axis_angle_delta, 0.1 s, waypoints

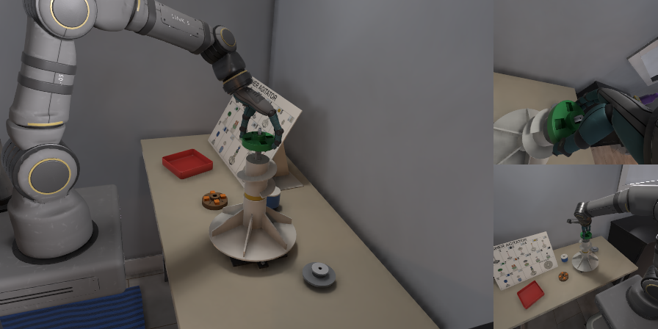R 487 74 298, 0 0 -100, 69 -73 0, 69, tips 12 -2 105, 18 80 106, 4 81 105. Base. Camera 193 -678 657, 30 83 -47, 95 -31 5

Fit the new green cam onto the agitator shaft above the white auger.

position: 0.0 0.0 -0.1; rotation: -0.33 -0.64 -0.69 0.7; gripper: 5.5; thumb: 0.0 1.6 0.1; index: 0.0 -1.1 0.1; middle: 0.0 -0.6 0.0
base: 0.1 0.0 0.0
